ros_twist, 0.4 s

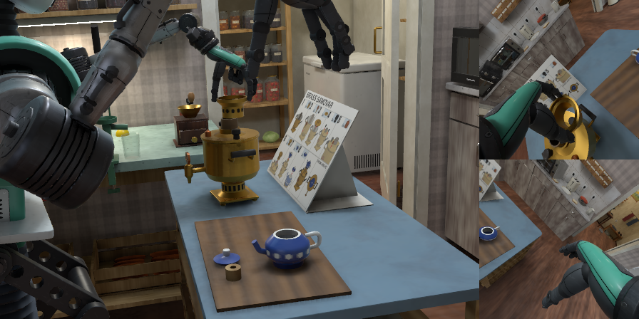R 366 -470 467, 1 0 -100, 100 1 1, 96, tips 15 -12 123, 21 106 124, 4 106 125, -13 107 122, -28 104 102. L 597 263 314, 0 0 -100, -89 45 0, 77, tips 15 4 125, 24 -88 126, 6 -87 126, -11 -43 56, -22 -42 51. Base. Camera -4 -1128 546, 39 88 -26, 91 -41 -5

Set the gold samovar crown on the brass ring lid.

right_twist: {linear: {x: 0.000, y: 0.000, z: 0.000}, angular: {x: 0.00, y: 0.00, z: 0.00}}
right_gripper: {position: 0.096}
right_thumb: {thumb_x: 0.000, thumb_y: 0.000, thumb_z: 0.000}
right_index: {index_x: 0.000, index_y: 0.000, index_z: 0.000}
right_middle: {middle_x: 0.000, middle_y: 0.000, middle_z: 0.000}
right_ring: {ring_x: 0.000, ring_y: 0.000, ring_z: 0.000}
right_little: {little_x: 0.000, little_y: 0.000, little_z: 0.000}
left_twist: {linear: {x: 0.032, y: 0.164, z: -0.007}, angular: {x: 0.01, y: 0.01, z: 0.09}}
left_gripper: {position: 0.062}
left_thumb: {thumb_x: 0.000, thumb_y: 0.000, thumb_z: 0.000}
left_index: {index_x: 0.000, index_y: 0.000, index_z: 0.000}
left_middle: {middle_x: 0.000, middle_y: 0.000, middle_z: 0.000}
left_ring: {ring_x: 0.000, ring_y: 0.000, ring_z: 0.000}
left_little: {little_x: 0.000, little_y: 0.000, little_z: 0.000}
cmd_vel: {linear: {x: 0.000, y: 0.000}, angular: {z: 0.000}}
